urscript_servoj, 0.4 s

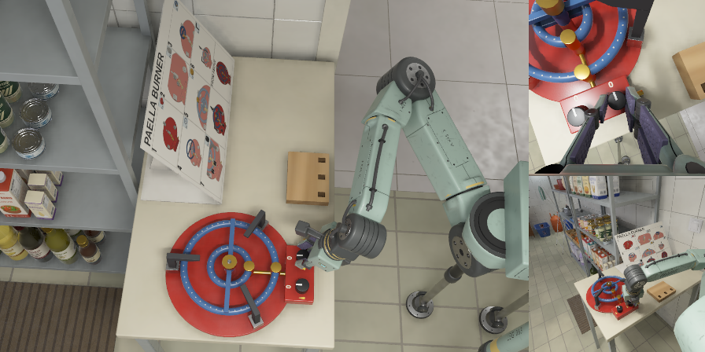R joints 61 102 -72 144 90 -94 -80, 574 39 58, 35 -11 -93, -28 -96 0, 28. Torso joints 587. Camera 628 483 1323, 5 -44 -90, -99 -15 3
servoj([1.0713, 1.7869, -1.2571, 2.5195, 1.5794, -1.6467, -1.3921])
rq_move(196)
set_torso([0.587])

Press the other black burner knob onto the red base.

servoj([1.0715, 1.7882, -1.2524, 2.5172, 1.5839, -1.6481, -1.3942])
rq_move(174)
